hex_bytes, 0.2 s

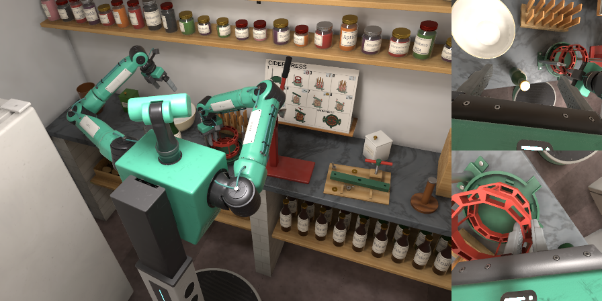R -194 1207 1394, 0 100 0, -81 -1 -59, 16. L -391 980 1546, 35 92 17, 79 -19 -59, 110. Base. Camera 1341, -7 67 74, 99 11 0

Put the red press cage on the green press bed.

8088058437F68107E5FFF800800800800800800000800800800
